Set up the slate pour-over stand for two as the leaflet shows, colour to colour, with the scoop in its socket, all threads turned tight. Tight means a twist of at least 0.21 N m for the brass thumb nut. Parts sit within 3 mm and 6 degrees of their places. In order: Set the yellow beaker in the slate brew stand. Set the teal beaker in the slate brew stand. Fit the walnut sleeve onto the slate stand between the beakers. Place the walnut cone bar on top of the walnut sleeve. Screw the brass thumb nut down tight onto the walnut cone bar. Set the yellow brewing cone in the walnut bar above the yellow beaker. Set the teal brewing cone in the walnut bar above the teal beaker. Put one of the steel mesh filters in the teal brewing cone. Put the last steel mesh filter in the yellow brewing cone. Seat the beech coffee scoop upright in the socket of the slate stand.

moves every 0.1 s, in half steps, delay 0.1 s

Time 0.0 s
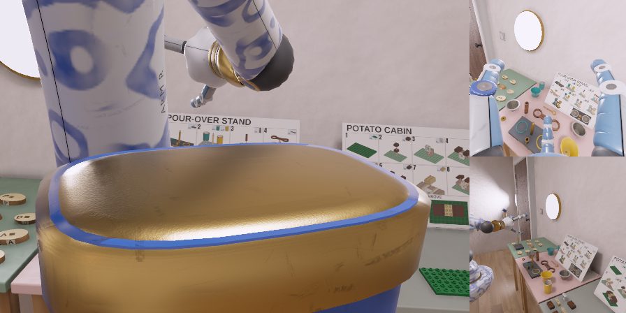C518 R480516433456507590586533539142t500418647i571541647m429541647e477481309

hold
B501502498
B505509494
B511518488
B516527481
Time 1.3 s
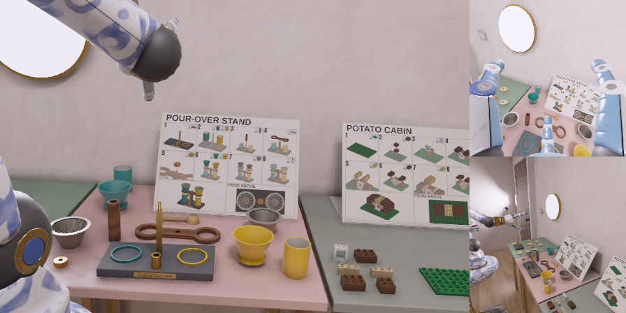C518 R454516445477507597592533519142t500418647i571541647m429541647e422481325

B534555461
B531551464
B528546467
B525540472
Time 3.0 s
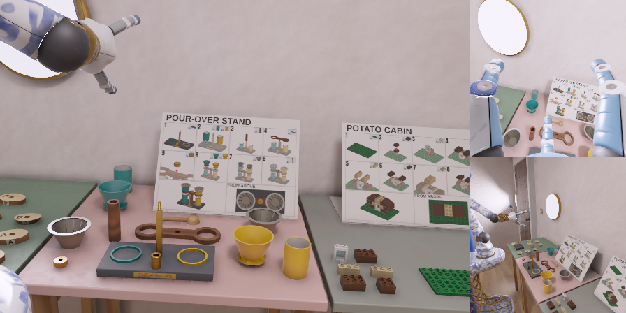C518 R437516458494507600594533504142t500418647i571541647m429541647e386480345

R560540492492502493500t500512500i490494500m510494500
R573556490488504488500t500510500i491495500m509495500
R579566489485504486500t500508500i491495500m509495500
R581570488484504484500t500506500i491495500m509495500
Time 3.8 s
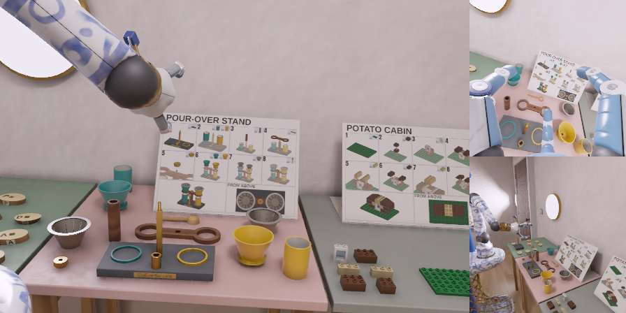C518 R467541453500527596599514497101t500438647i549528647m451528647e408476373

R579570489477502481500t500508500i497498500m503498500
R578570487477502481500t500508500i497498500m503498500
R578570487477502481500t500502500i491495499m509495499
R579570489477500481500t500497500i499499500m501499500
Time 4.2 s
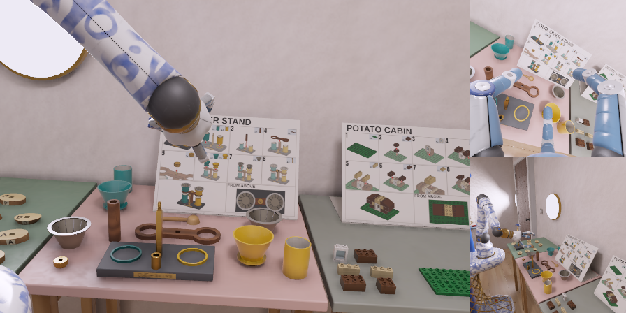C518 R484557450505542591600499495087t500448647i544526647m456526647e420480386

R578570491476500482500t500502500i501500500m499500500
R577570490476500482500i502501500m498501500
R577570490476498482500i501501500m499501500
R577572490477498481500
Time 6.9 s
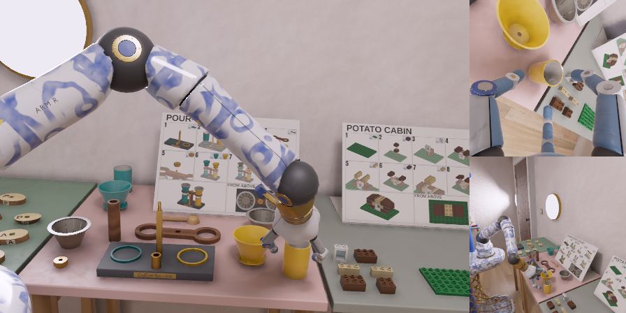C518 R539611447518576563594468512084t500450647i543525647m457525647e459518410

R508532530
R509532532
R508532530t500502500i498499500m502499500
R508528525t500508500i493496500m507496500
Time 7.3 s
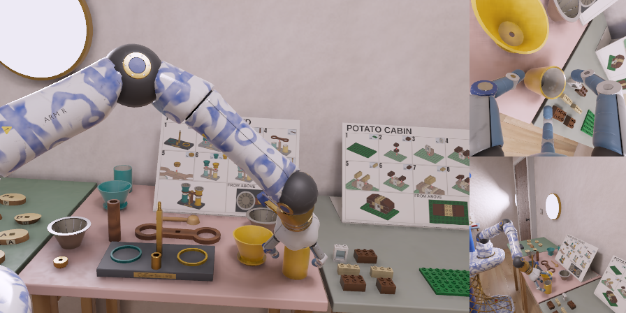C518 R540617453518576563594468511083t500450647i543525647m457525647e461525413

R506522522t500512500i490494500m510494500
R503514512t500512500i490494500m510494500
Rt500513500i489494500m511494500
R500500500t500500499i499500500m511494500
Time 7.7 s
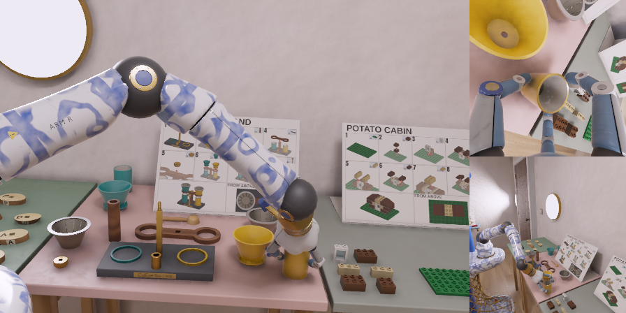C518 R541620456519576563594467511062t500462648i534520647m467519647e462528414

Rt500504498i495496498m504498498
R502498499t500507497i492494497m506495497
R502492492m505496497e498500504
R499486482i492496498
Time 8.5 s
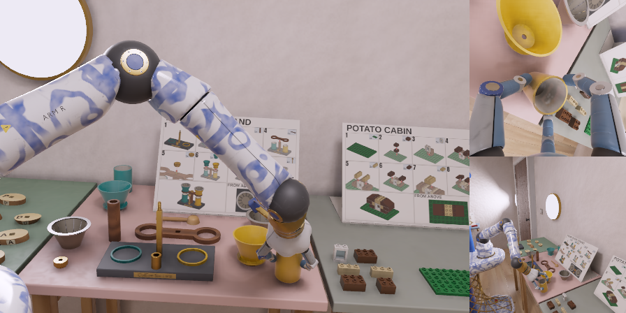C518 R531617447517575564593467515058t500463647i531518646m467520646e458518412

R404472482501488502500
R404472494499488503500
R403472504499490503500
R403474513499492503500i497498499m506493498e444450500
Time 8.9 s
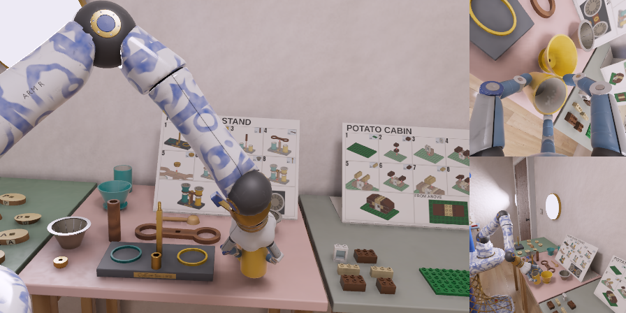C518 R511611445512575565592467521058t500463647i531518646m467520646e448505410

R406480525e442456504
R407484536
R412492544
R424498549
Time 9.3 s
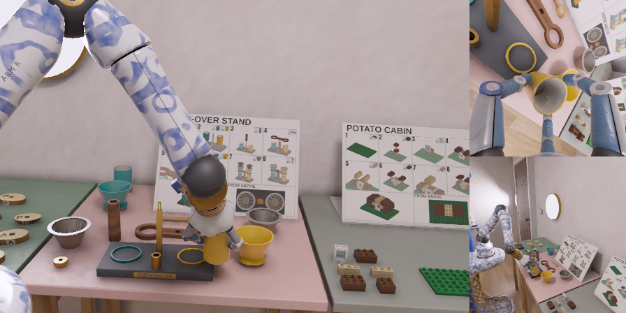C518 R489608453510575565592468523058t500462647i531518646m467519646e436496410

R445506544
R465512532501498502500
R484508516i498498500
R496502505
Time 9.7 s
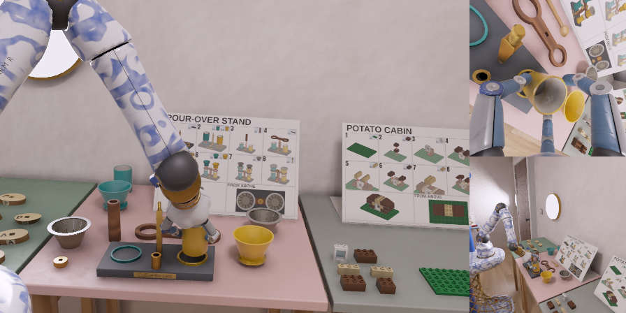C518 R483610459509575565592468523058t500462647i531518646m467519646e432496412

hold
R499500498
hold
hold
R500502500496500500500
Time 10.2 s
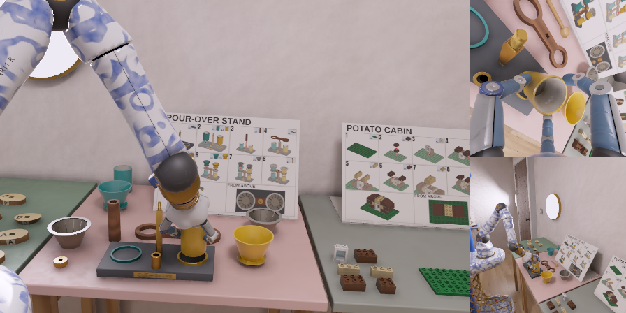C518 R482610459509575566592468523058t500462647i531518646m467519646e432496413

R499504503490500499500i499499500m506493498
R499502503487500501500
R498502501487500501500
R500504500488500500500
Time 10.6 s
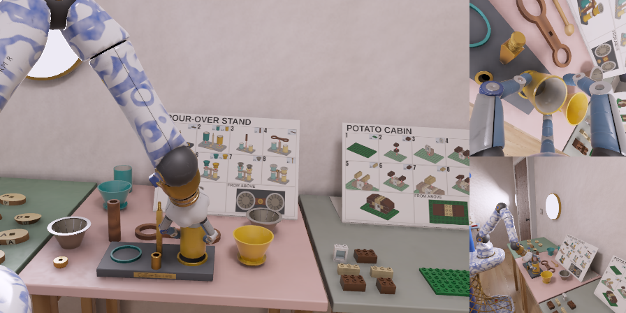C518 R482611459509581558592471526058t500462647i531518646m467519646e430495413

R498506501489500502500
R498512501
R500518500497500499500t500505499m505495499
R500514500t500502500i499500500m502498500
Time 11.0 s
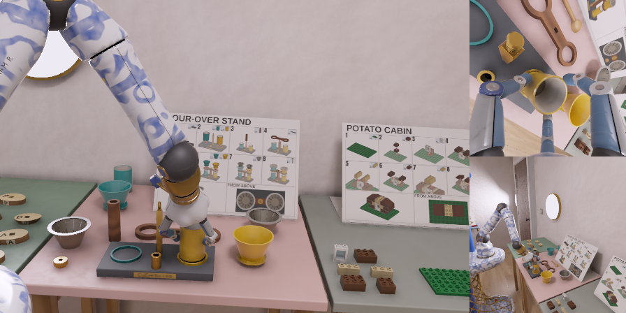C518 R482614459508583555592472528058t500462647i531518646m467519646e430497415

R500506500t500499500i501500500m499500500
Ri501501500m499500500
Rt500498500i502501500m498500500
Rt500497500i503501500m498501500
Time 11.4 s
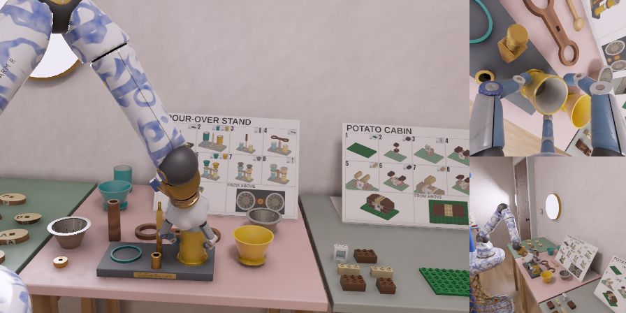C518 R482615459509583555592472528062t500460647i533519646m465520647e430497416

Rt500494500i506503500m495503500
Rt500493500i507504500m493504500
Rm495503500
hold
Ri502501500
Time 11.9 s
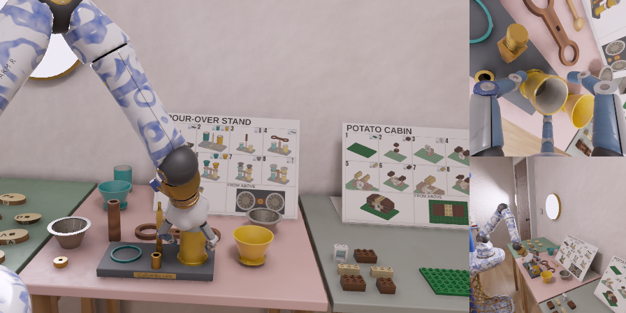C518 R482615459509583555592472528077t500453647i540523646m459523647e430497416

hold
hold
R497482483
R493462465t500497500i503502500m498501500
R487438450m498502500
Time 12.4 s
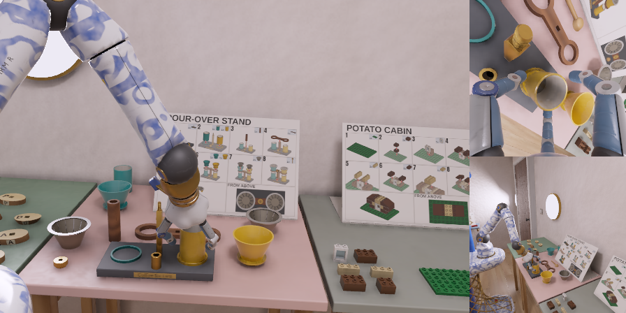C518 R482611455509583555592472527078t500453647i541523646m459523647e428494412

R478422450503498501500
R461414472
R448414502503498501500m499500500
R437428539504496500500
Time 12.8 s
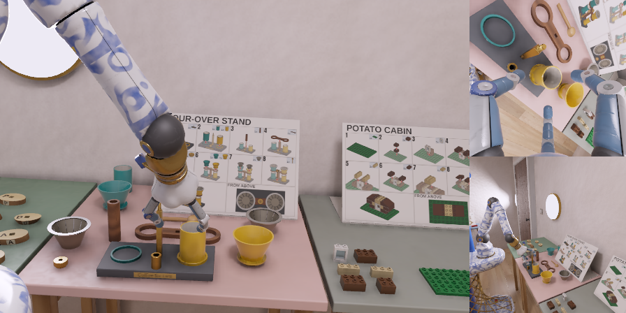C518 R474594450509582557592471528083t500450647i543525646m457525647e417482396

R432444563504496500500
R433458579503496501500
R434468585505496501500
R437478590507496500500
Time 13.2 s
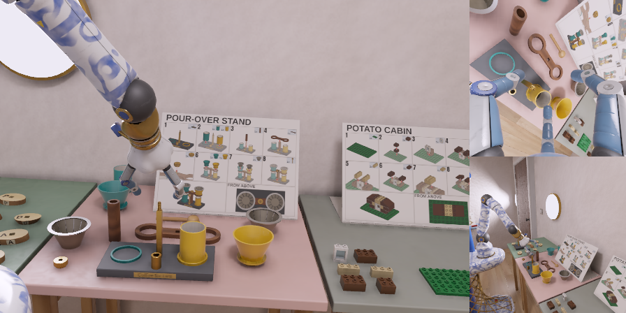C518 R460584465507580560591470529083t500450647i543525646m457525647e409479390

R436484593507496500500
R436490593507496500500
R439496594507496500500
R440500595506496499500
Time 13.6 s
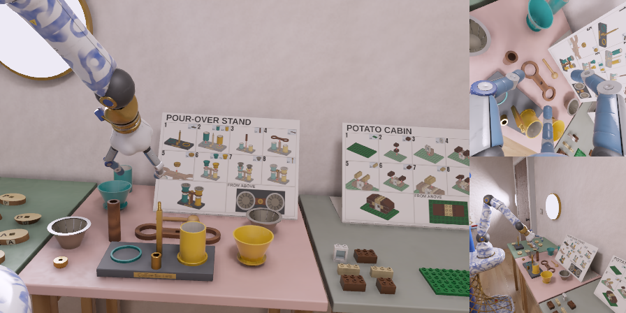C518 R446582485506577563590469530083t500450647i543525646m457525647e406480397

R441504597506496499500
R444508595507496500500
R446512594507496500500
R448516597506496499500e482534564
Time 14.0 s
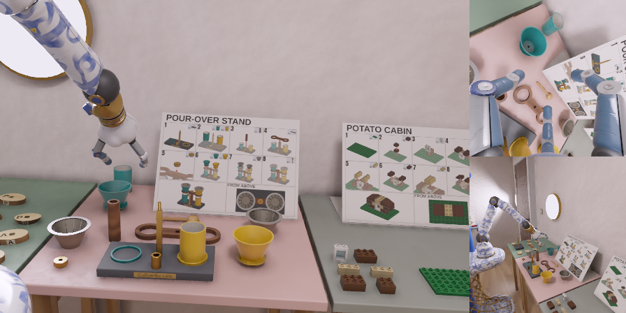C518 R434584506504575566589467531083t500450647i543525646m457525647e403485408

R448522597506496499500e481540567
R451530598507498500500e485546569
R459536596507498500500
R466544596506498499500
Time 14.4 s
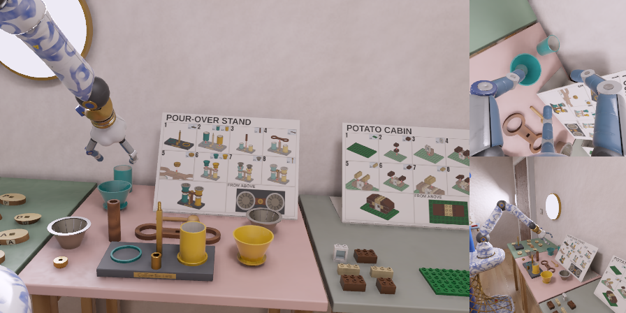C518 R423591529503572569588466532083t500450647i543525646m457525647e399495423

R469552594506496499500
R479560591506496499500
R490562582
R496552565504500500500
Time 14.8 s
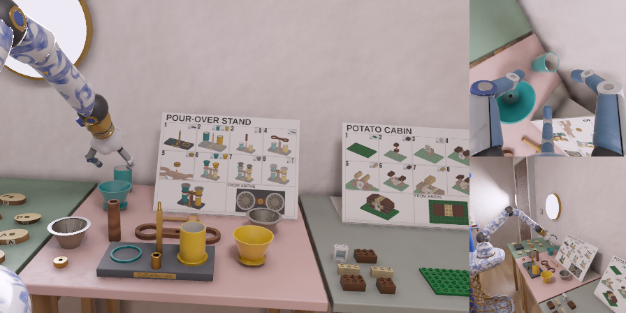C518 R419602546502571571588465533083t500450647i543525646m457525647e398511438

R499538547
R503520526
hold
R503500501
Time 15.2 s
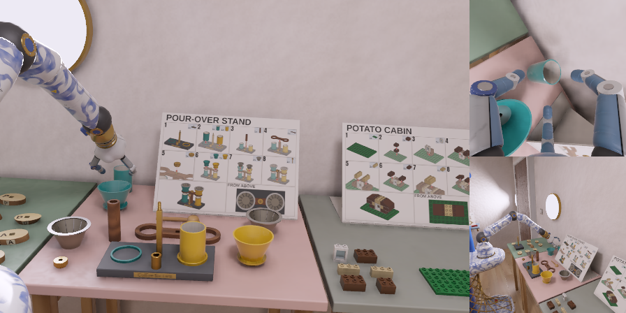C518 R418608552502570571588464532083t500450647i543525646m457525647e398518443

hold
hold
R501510513
R501524525501498502500
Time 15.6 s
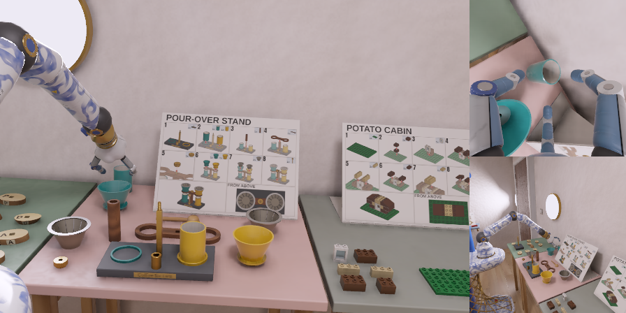C518 R418608553502570572588464532083t500450647i543525646m457525647e398519443

R500534532
R501532534
R500532535
R500534535t500503500i498499500m503499500
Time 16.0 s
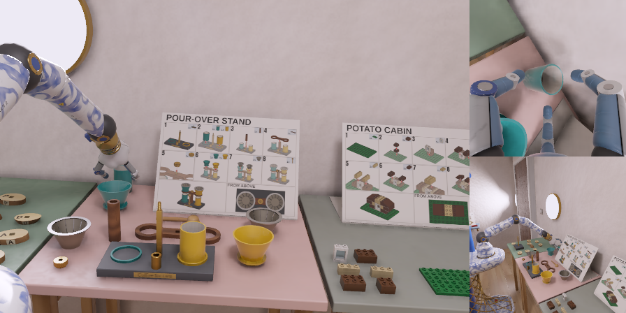C518 R418616560501570572587465533083t500450647i543525646m457525647e397530448

R502532531t500508500i493496500m507496500
R502524527t500512500i490494500m510494500
R500514516t500512500i490494500m510494500
R500504504t500513500i490494500m511494500
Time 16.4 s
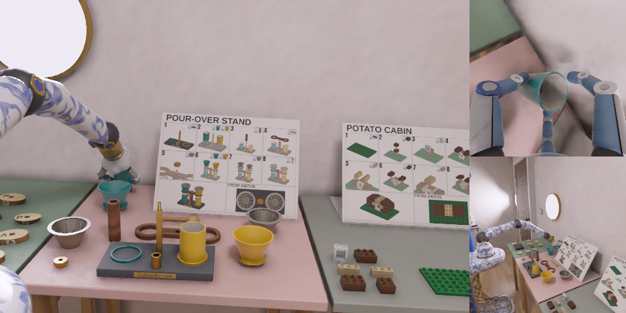C518 R418621566501570572587465533064t500461647i535520647m465520647e396540451

Rt500502500i499499500m501499500
Rt500504498i494497498m505496498
R500496500t500505497i492495497m508495497
R500476500500502500500t500506498
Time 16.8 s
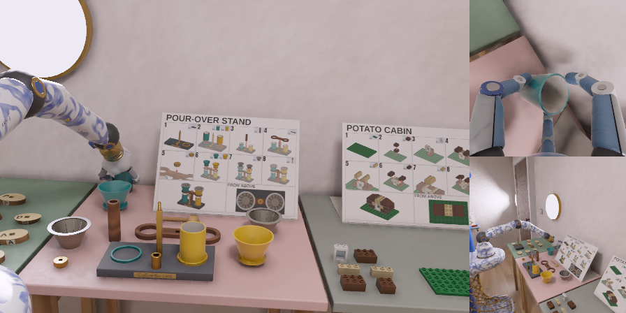C518 R419621565501569572587464533062t500461647i534520646m466520647e397540451

R500452496500504500500i494496499
R502426480496512500500
R508412463492520502500
R512410445492526502500
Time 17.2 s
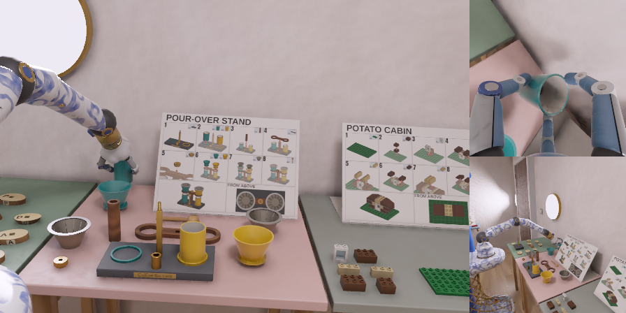C518 R419607561506571570590466526062t500461647i534519646m466520647e390529448

R517420430490530503500e434432458
R519430417490532503500e429440454
R521442409490536503500
R522450404491538501500
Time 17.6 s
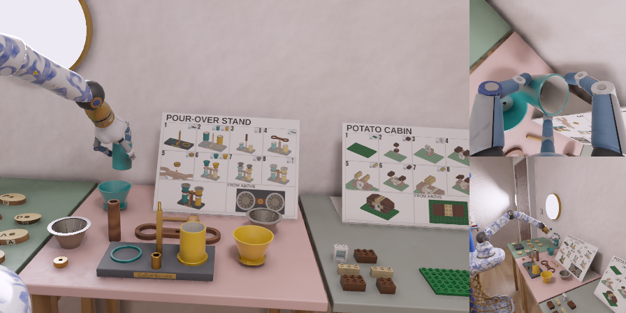C518 R424592544519575563595470507062t500461647i534519646m466520647e377515438

R523458401491540501500
R525468400493542500500
R526474397493542500500i493497499m506495499
R526480394495542499500
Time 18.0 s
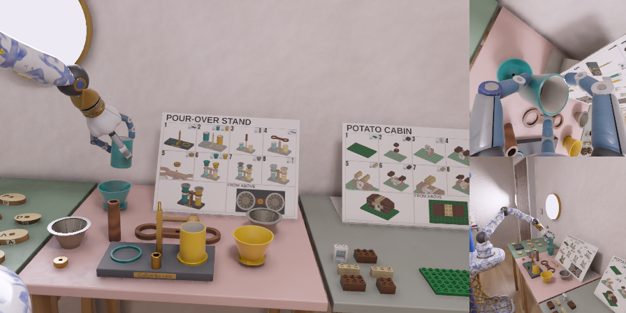C518 R429585522535578552594471480062t500461647i534519646m466520647e363509427

R526486394496544498500e426518464
R526494394497544495500
R525498395497542495500i495496499m508496498
R526506394499542494500
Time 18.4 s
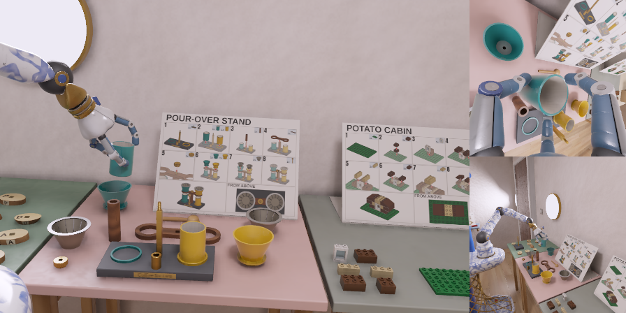C518 R435583499550578538583469454062t500461647i533520646m465519647e350511419

R527514396500542493500
R526522397501540490500
R526532397501538490500
R524544403502536492500
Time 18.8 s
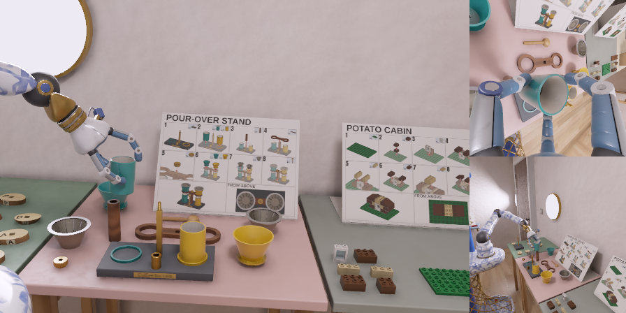C518 R440588477563574523565467432062t500461647i534519646m466519647e339520414

R523558412502532492500
R519572426502530492500
R515580443502526492500e476580519
R509572464501516495500
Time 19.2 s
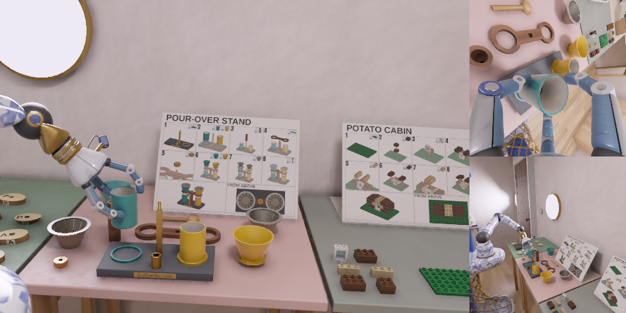C518 R445603461570570511547466419062t500461647i534519646m466519647e333533416

R504554484501508497500
R500530493
hold
hold
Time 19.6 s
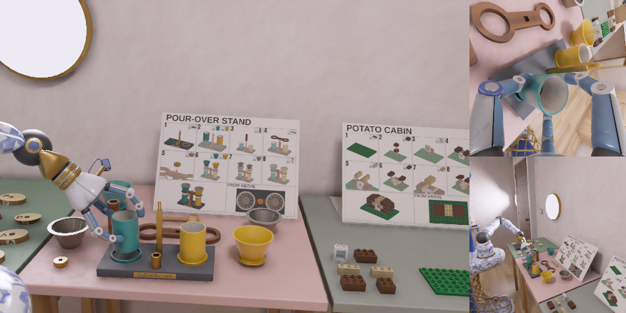C518 R445610459572569509543465417062t500461647i534519646m466519647e333538418

hold
R500510500499500503500
R501520502498500504500
R501524502
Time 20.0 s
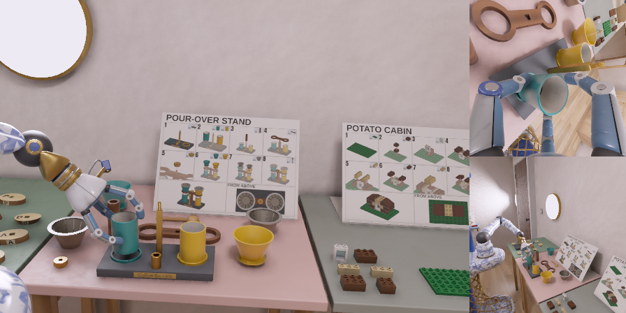C518 R445612459571570508544465417062t500461647i534519646m466519647e334538419

R500522500t500504499i495498499m505496498
R500514500t500501500i498499500m502499500
Rt500499500i501500500m500501500
Ri501500500m499501500
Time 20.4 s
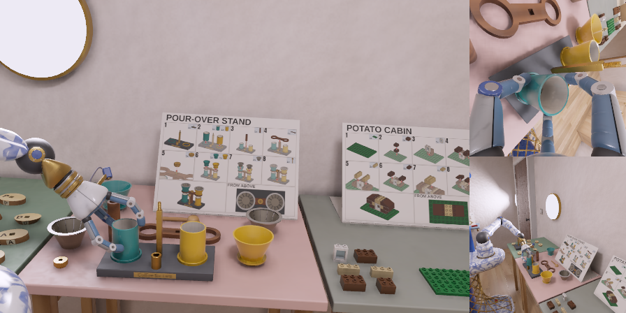C518 R445615459571570508544465417064t500461647i535520647m465520647e334539421

Rt500498500i502500500m498501500
Rt500497500i502501500m498501500
Rt500494500i505503500m495502500
Rt500493500i506504500m494503500
Ri505503500
Rt500497500
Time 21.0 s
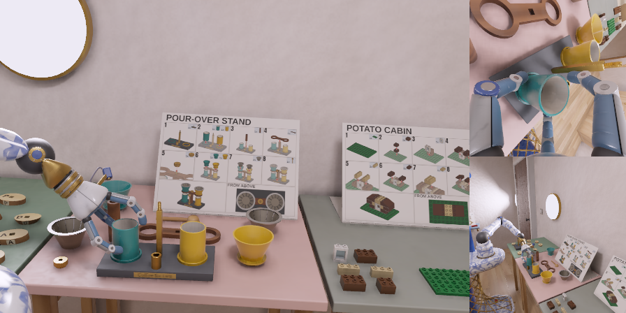C518 R445615459571570508544465417076t500454647i540523647m460523647e334539421

hold
hold
R485484497
R468466498499500503500t500503500i498499500m503499500
R455452498496496514500t500509500i493496500m507496500
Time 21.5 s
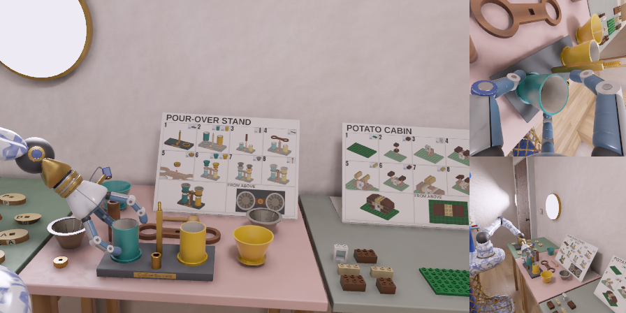C518 R442612459570571508545466417079t500452647i541524647m458524647e332538417

R451446503490494527500t500512500i490494500m510494500
R457448514486492536500t500512500i490494500m510494500
R465454527486488540500t500510500i490494500m510494500
R479464540487488542500t500503499i496498499m504498499
